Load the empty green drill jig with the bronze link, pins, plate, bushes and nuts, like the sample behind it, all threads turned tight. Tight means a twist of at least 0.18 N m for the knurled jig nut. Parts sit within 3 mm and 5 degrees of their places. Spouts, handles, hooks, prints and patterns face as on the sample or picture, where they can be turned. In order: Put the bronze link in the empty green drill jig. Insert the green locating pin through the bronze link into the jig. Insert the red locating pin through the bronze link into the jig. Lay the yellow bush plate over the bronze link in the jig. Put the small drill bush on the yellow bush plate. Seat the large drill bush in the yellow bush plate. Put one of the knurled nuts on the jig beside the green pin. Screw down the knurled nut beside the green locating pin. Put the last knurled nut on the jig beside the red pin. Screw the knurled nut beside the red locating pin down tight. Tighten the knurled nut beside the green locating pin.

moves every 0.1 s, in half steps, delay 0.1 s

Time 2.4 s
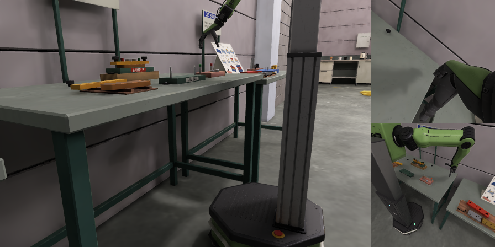C514 R537479669500600500409500542096t515488623i521606624m504606625r487607622e602372653

hold
Rm500498500
Ri498500500m500481499r500489501
Ri496500500m500456485r500458494
Ri495500500m502445462r502437467
Rm502459456r503449447
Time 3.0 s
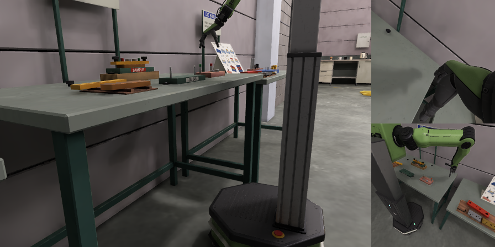C514 R537479669500600500409500542086t515488623i518605624m504573618r487578620e602372653

Ri498500500m502482469r502477457
Rr501496479
Rm500499493r500499493
Rt500501500i500499500r500500495
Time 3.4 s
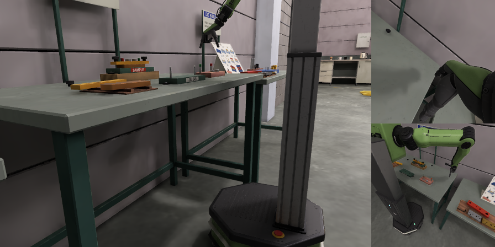C514 R537479669500600500409500542072t515488623i516605624m506544579r490540571e602372653

R498498500500496500500t500509501i500491501
R496496503502490500500t500513501i500488501
R495490505504480499500t500515501i500486501
R493486507506468499500t500515502i500486502m500500498r500500498
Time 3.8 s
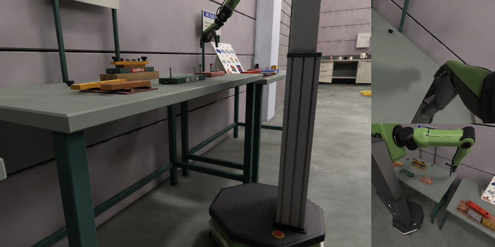C514 R536477670500600501406500534053t515500624i516593625m506543575r490540566e603371653

R493482509510456500500t500504500i500496500m500500499r500500499
R491478509512448500500t500511500i500489500
R493476509512444502500t501524497i501477497m500500497r500501498
R497476509512442502500t500504500i500497500m500500501r500500501
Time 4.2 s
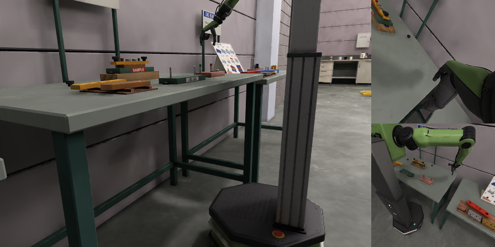C514 R535474672499600508400498503037t515511625i516582626m506543574r490540565e604371653

R499476508513442504500t499490500i499511500
R501474508513442504500t499483500
R505474507513444506500
R507476507513444506500
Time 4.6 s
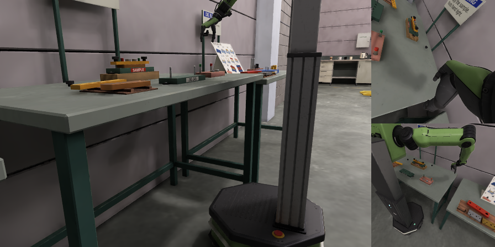C514 R534468674490598516408497461043t515507625i515586626m506543574r490540566e604370653

R511476504513442506500
R511476504513442506500
R511478504511448506500
R511480504509454507500
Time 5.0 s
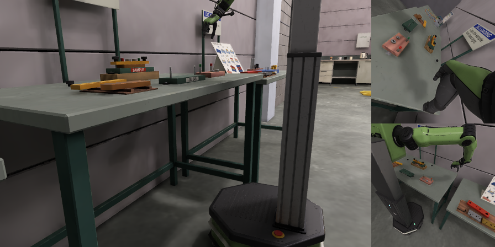C514 R536463675477596518433498426045t515505624i515587626m506543574r490540566e601368653

R509484503507464505500
R504490501505478503500
R502496500502490502500
R502498500500496500500
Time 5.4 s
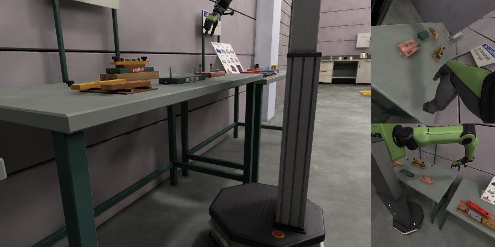C514 R537460676470594517452500412045t515505624i515587626m506543574r490540566e599367653

hold
hold
hold
B497500503
B490500509
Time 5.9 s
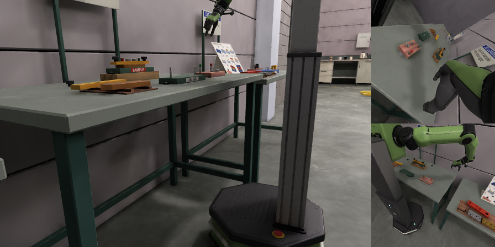C514 R538460676470594516453500412045t515505624i515587626m506543574r490540566e598367653

B481500519
B471499529
R503496494 B462499538
B454498544
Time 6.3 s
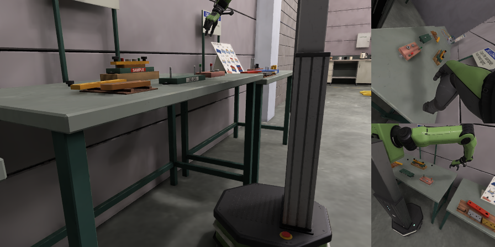C514 R536460670469594514457500410045t515505624i515587626m506543574r490540566e599367650

R500498498 B447498551
B441497556
B437496561
B434496564
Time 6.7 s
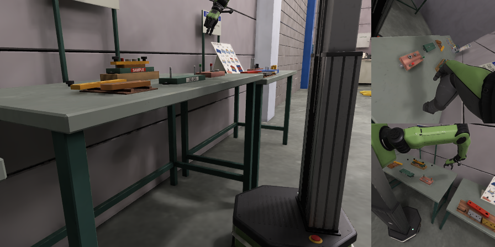C514 R536460649467594509473500404045t515505624i515587626m506543574r490540566e601367639

B432496564
R500500500 B431496565
B432496565
B435496562
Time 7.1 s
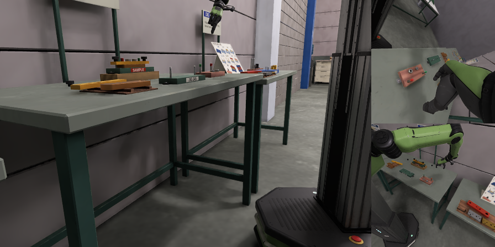C514 R539460629466594503491500400045t515505624i515587626m506543574r490540566e605367632

B439496559
B444497554
R497502501 B450497546
B457498540
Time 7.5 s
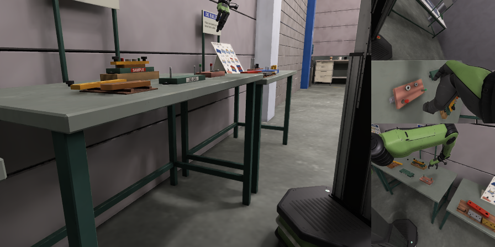C514 R547460608466594497509500400045t515505624i515587626m506543574r490540566e610367623

R499502502 B466498532
B475499523
B485499513
R496502502 B494499506
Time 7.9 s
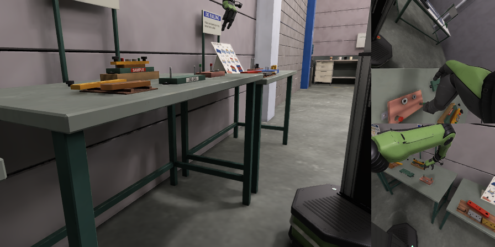C514 R553460598466594493519500402045t515505624i515587626m506543574r490540566e614367619

R496502502 B504499508
B515499518
R496502495 B526500533
B536501548
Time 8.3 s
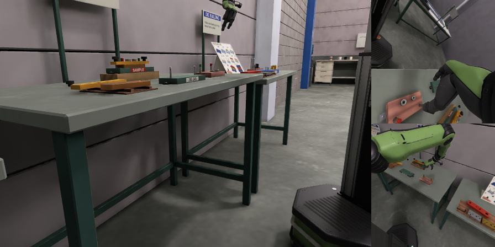C514 R551460596466594493521500402045t515505624i515587626m506543574r490540566e611367618

R489502491 B545502558
B553503564
B559504571
B563505576
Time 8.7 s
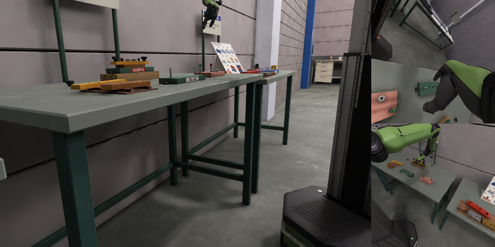C514 R518460562468594487538500407045t515505624i515587626m506543574r490540566e568367590

B566505579
B568505579
B568506578
R502498496 B565505575
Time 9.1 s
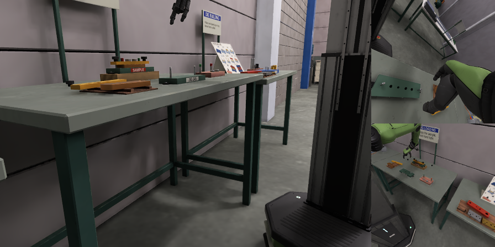C514 R488460517472594481556500417045t515505624i515587626m506543574r490540566e537367560

B560505568
B555504561
B547504553
R503498503 B538503542
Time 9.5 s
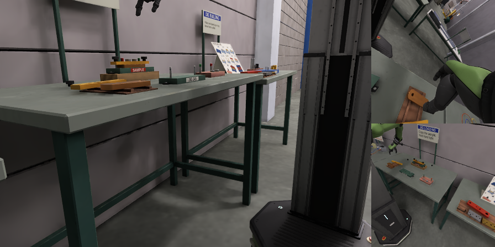C514 R467460464477594476572500431045t515505624i515587626m506543574r490540566e506366517

R502498506 B529502531
R503498508 B519502517
B508501507
R503498509
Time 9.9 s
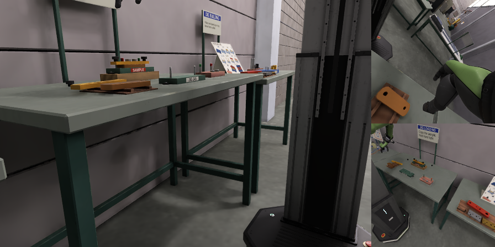C514 R461460436479594473579500439045t515505624i515587626m506543574r490540566e494367493

hold
hold
hold
hold
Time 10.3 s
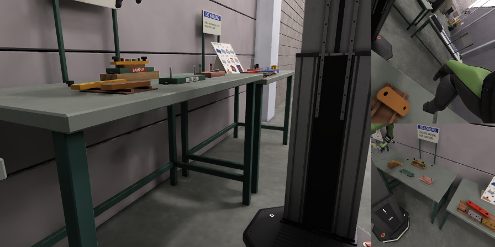C514 R461460438479594473579500438045t515505624i515587626m506543574r490540566e494367494

hold
hold
hold
B500500500 E493497
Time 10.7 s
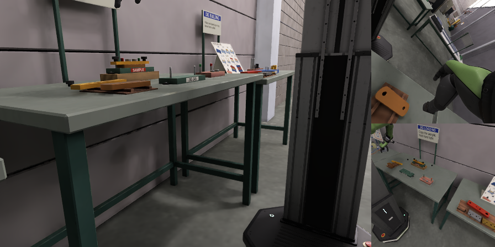C514 R461460437479594473579500439045t515505624i515587626m506543574r490540566e494367493

E472488
E439475
E407462
E386453
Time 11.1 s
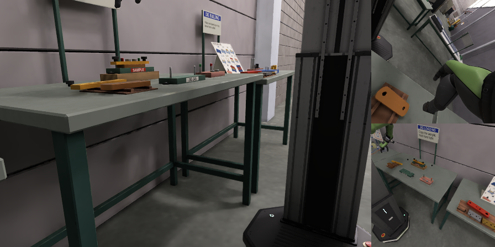C514 R461460437479594473579500439045t515505624i515587626m506543574r490540566e494367493

E381451
E395457
E425469
hold
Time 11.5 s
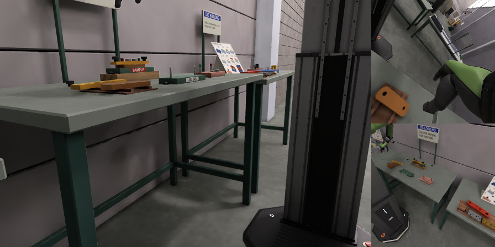C514 R461460437479594473579500439045t515505624i515587626m506543574r490540566e494367493

hold
hold
hold
hold
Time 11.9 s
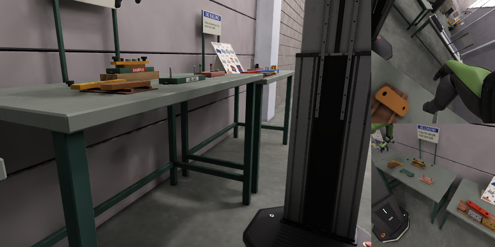C514 R461460437479594473579500439045t515505624i515587626m506543574r490540566e494367493

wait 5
R500502500
R500512500e500512500
R500526500e500528500
R500540500e500540500
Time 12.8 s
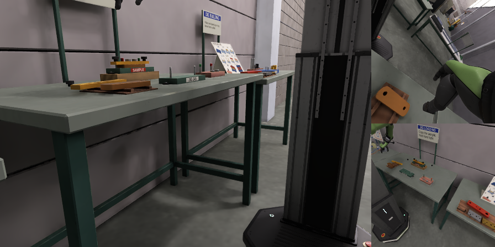C514 R461463437479594473579500439045t515505624i515587626m506543574r490540566e494370493

R498548499e500544500
R499556497e500546500
R501554498e500546500
R499546497e500544500
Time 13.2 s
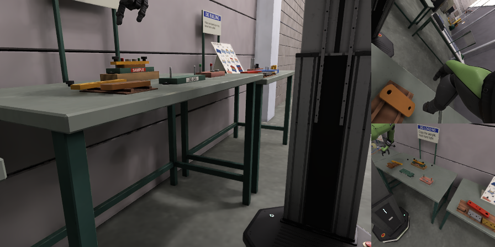C514 R461473437478594473579501438045t515505624i515587626m506543574r490540566e494377493

R498544499e500544500
R498546499e500544500
R498548499e500544500
R499546497e500544500
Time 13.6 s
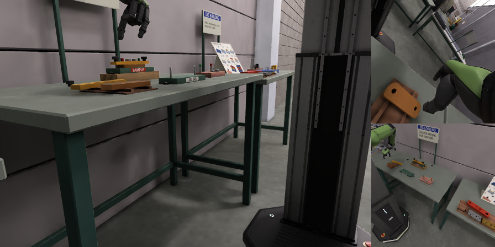C514 R461483437478594473579501438045t515505624i515587626m506543574r490540566e494387493

R499544497e500544500
R499546497e500544500
R498542499e500544500
R498532499e500540500
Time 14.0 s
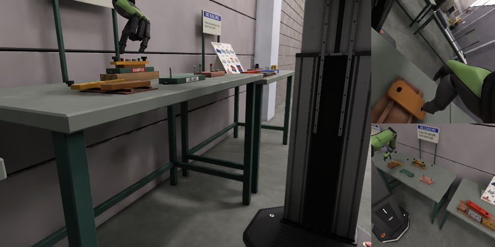C514 R461493437478594473579501438045t515505624i515587626m506543574r490540566e494397493

R498518499e500524500
hold
hold
hold
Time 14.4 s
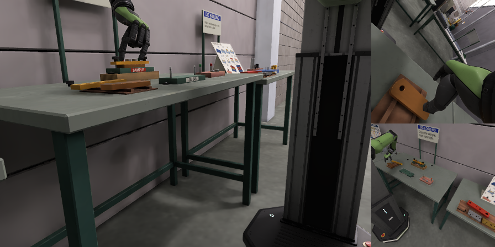C514 R461496437479594473579500439045t515505624i515587626m506543574r490540566e494403493

hold
hold
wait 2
R492492502500502500500
R481486505
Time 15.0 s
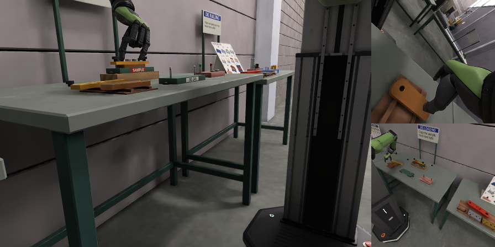C514 R461496437479594473579500439045t515505624i515587626m506543574r490540566e494403493

R477484508499504502500
R477486508499506502500
R486490504
hold
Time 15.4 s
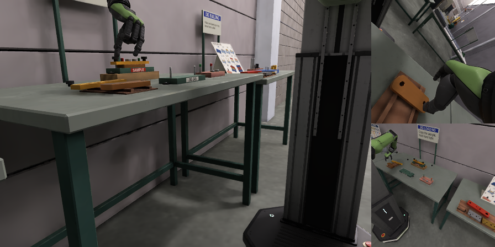C514 R457493439478594473577500436045t515505624i515587626m506543574r490540566e494403494

hold
R500500500
hold
R502510501e500510500
R502524501e500526500
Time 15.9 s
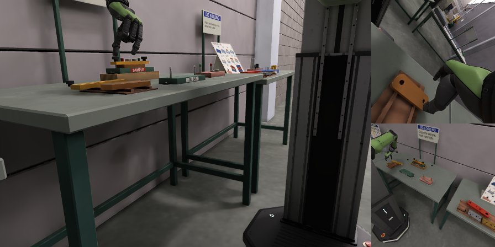C514 R456493439478594473577500436045t515505624i515587626m506543574r490540566e494403494

R500540500e500538500
R498552499e500546500
R499556497e500548500
R501548498e500546500
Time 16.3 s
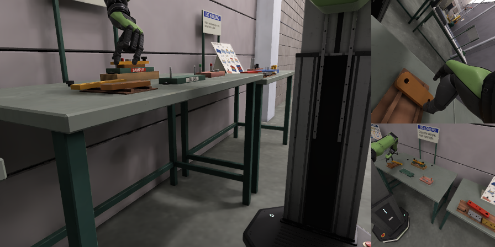C514 R456500439477594473577501436045t515505624i515587626m506543574r490540566e494410494

R498544499e500544500
R498544499e500544500
R498542499e500544500
R499528497e500536500
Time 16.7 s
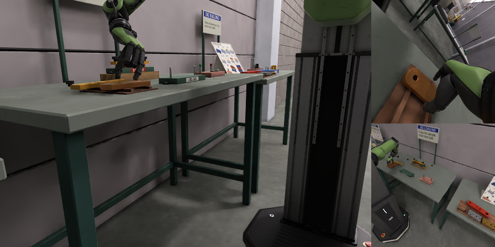C514 R456511439477594474577501436045t515505624i515587626m506543574r490540566e494420494

hold
R500500500
R502500501
hold
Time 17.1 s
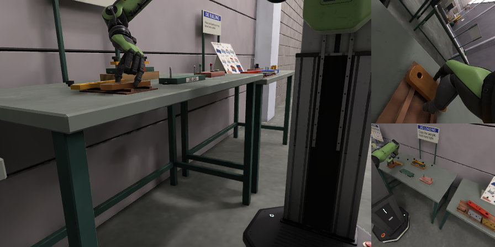C514 R456514439478594473577500436045t515505624i515587626m506543574r490540566e494424494

hold
hold
hold
hold
hold
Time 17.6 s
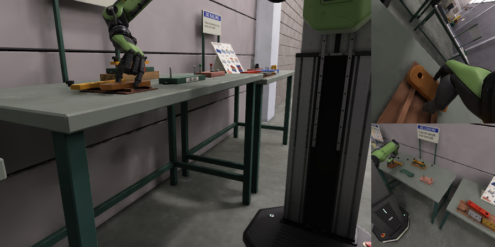C514 R456515439477594473577500436045t515505624i515587626m506543574r490540566e494424494

hold
Rt500506501i500496500
hold
Rt500505500i500496500
Ri500496500
Rt500502500i500496500
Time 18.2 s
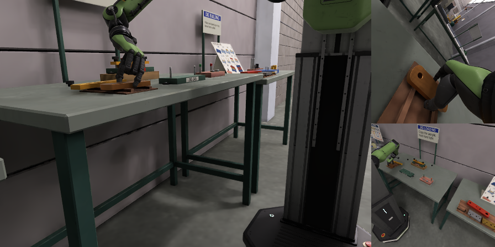C514 R456515439477594473577500436038t515511625i515583626m506543574r490540566e494424494

Rt500503500i500496500
Rt500504500i500495500
Ri500495500
Rt500504500i500500499
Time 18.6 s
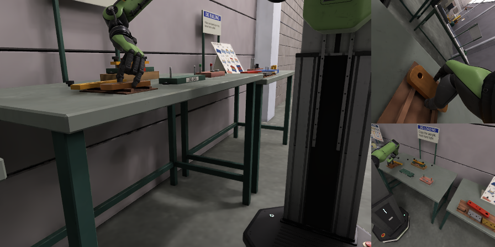C514 R456515439477594473577500436032t515515625i515580625m506543574r490540566e494424494

Rt500499500i500501500
Rt502515497i502483497m500500498r500500499
Rt503532492i504466491m500500497r500500497
Rt504544484i506455483
Rm500500497r500500497
R500492500500494500500t504544483i506456482m500500497r500500497
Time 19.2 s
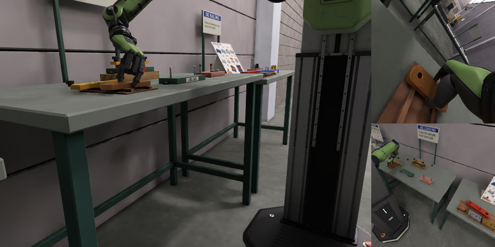C514 R456515439477594473577500436028t515517624i515577625m506544572r490540564e494424494

R500480500500486500500m501500497
R493460492500484500500t504543484m501500497r500500497
R487434479500490500500
R479414467499504502500i505455482m500500497r500501497
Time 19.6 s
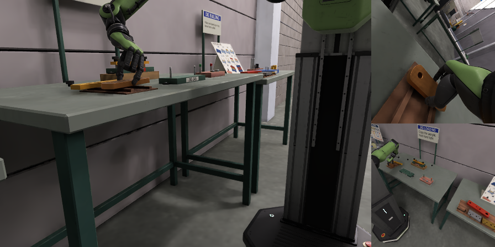C514 R455512438480594472581500442028t516518624i516578625m507544568r490540561e494423492

R471416458498520503500
R465428457494534506500m500500497r500501498
R465444461487540506500
R460452465482544508500m500501498r500501499
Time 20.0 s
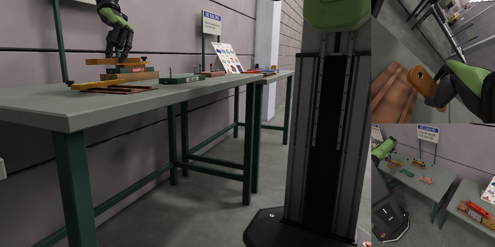C514 R448495429473592473571500429028t516518624i515578625m507544565r490541557e496415491

R459462472478546510500
R458472476476546514500
R457482482473548515500m500501499r500501499
R459488488472550516500
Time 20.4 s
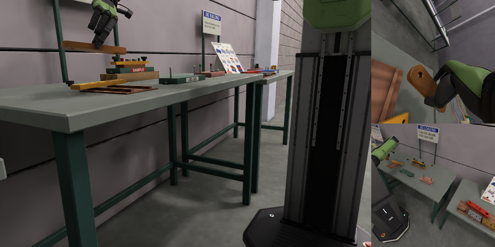C514 R439489424459586471547493412028t517518624i515577625m507545563r490542557e497416497

R462490494472550516500
R468490500474550517500
R475490504474550517500t500544483
R481490510475548516500
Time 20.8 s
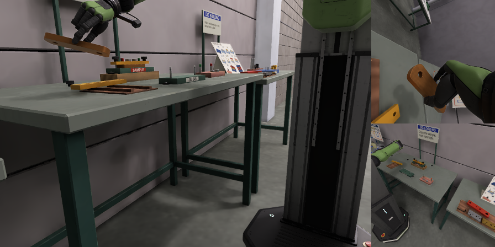C514 R430487423439575474514478403029t518518624i515577625m507545562r490543556e498424507

R486488517478548515500
R492488523479550513500
R498488524480550511500
R501486526482550508500
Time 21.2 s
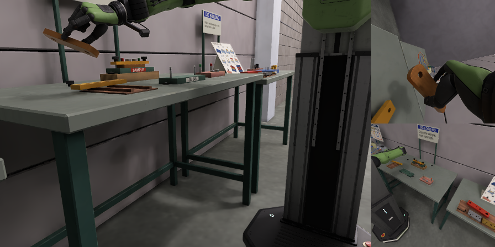C514 R425486428424564490478459411029t518517624i515577625m507545562r490543556e502446517

R502486529484552504500
R503486527487554499500
R503484523488556493500
R502480517491554483500
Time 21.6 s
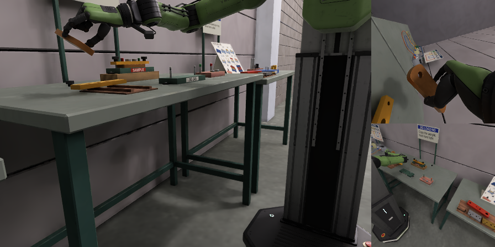C514 R425484435424564514446451432029t517517624i515577625m507545562r490543556e505470511

R502476517492552477500t499544483
R502474520494550471500
R504472525495546465500
R508474530494544462500
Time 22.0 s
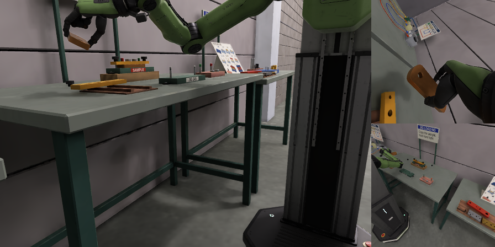C514 R425482439449579535416462461029t515518624i515577625m507545562r490543556e503482489

R511476534492542461500
R512478535494538462500
R513480533494532467500
R515482527496526475500
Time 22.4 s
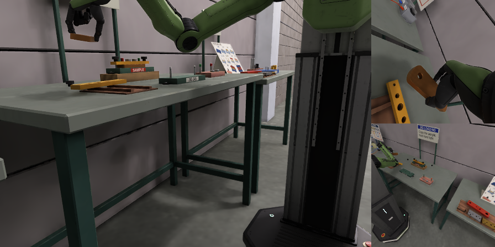C514 R427480445482589541402486487029t514518624i515577625m507545562r490543556e500478478

R512486519497516485500
R509488512498508492500
R506490506
Rt504543484
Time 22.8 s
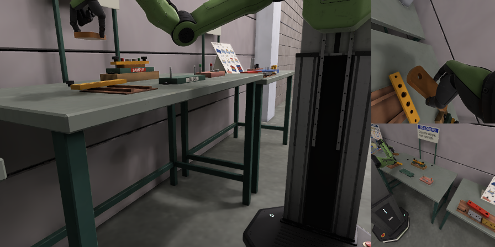C514 R430479449501592539400500501029t513518624i515578625m507545562r490543556e498474474

R503492502502500501500
hold
B500500498
B501500494
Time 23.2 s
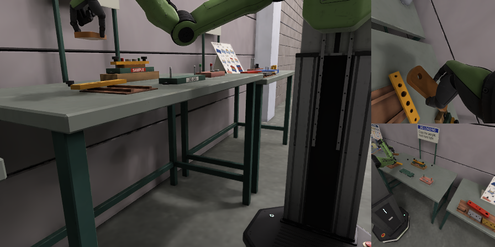C514 R430479449501592539400500501029t513518624i515578625m507545562r490543556e498474474

B502500487
B503500479
B504500472
R505492503t505543483 B505500466
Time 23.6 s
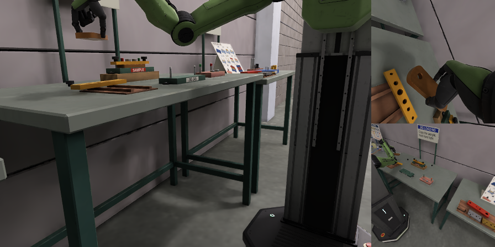C514 R429479455502592539400500504029t513518624i515578625m507545562r490543556e498474478

R505492503 B505500460
B506500455
B507500449
R504492501 B509500443
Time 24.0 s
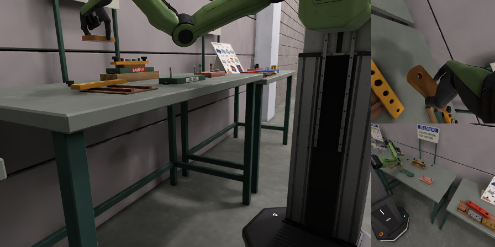C514 R428479476506592539401500516029t515518624i515578625m507545562r490543556e499474490

B509499438
B510499433
B510499429
R506490501 B510499427
